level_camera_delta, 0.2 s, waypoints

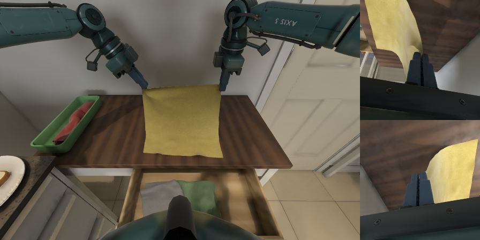R 148 246 447, 0 100 7, 0 7 -100, 2. L -126 235 448, 50 86 8, -1 -9 100, 2. Base. Head 0 42. Camera 1280, 0 67 74, 100 0 0

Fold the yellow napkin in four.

R500503503501499500501 L500502504501500501501 B500500500
